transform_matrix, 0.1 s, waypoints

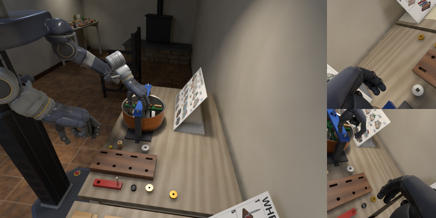R 359 -201 313, 0 0 -100, 82 57 1, 57, tips 15 11 125, 24 83 126, 6 83 126, -10 40 66, -21 39 59. L 457 113 223, 0 0 -100, -97 26 0, 52, tips 15 -13 124, 23 -80 125, 7 -80 125, -10 -40 66, -21 -39 60. Base. Camera 634 -543 696, -6 82 -57, 99 12 7
right matrix: -0.567 0.824 0.005 0.359 0.824 0.567 0.004 -0.201 0.001 0.006 -1.000 0.313; gripper: 0.057; thumb: 0.015 0.011 0.125; index: 0.024 0.083 0.126; middle: 0.006 0.083 0.126; ring: -0.010 0.040 0.066; little: -0.021 0.039 0.059
left matrix: -0.258 -0.966 -0.003 0.457 -0.966 0.258 0.000 0.113 0.001 0.003 -1.000 0.223; gripper: 0.052; thumb: 0.015 -0.013 0.124; index: 0.023 -0.080 0.125; middle: 0.007 -0.080 0.125; ring: -0.010 -0.040 0.066; little: -0.021 -0.039 0.060
base: 0.000 0.000 0.000

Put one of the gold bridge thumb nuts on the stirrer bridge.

right matrix: -0.565 0.825 0.004 0.359 0.825 0.565 0.002 -0.202 -0.001 0.004 -1.000 0.313; thumb: 0.014 0.010 0.125
left matrix: -0.365 -0.931 -0.002 0.510 -0.931 0.365 0.000 -0.012 0.000 0.002 -1.000 0.158; gripper: 0.051; ring: -0.010 -0.041 0.065; little: -0.021 -0.039 0.058
